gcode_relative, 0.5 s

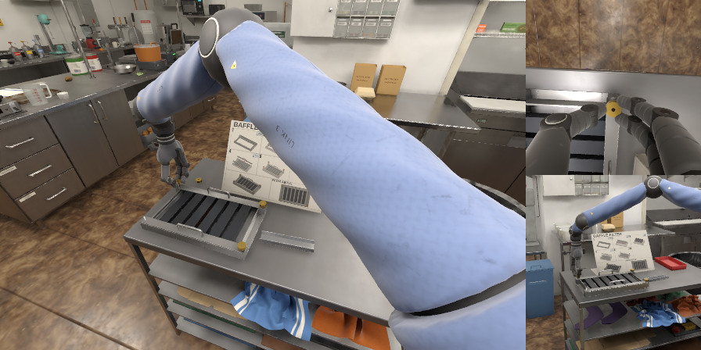R 936 213 71, 0 0 -100, 88 -47 0, 13, tips 0 -22 176, 15 15 178, -15 13 177. Head -9 35. Camera 145 -14 634, 80 -12 -58, -15 -99 0

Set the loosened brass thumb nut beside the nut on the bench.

G91 G1 X19.9 Y-24.6 Z12.9 A0.1 B0.0 C-30.5 S0.0
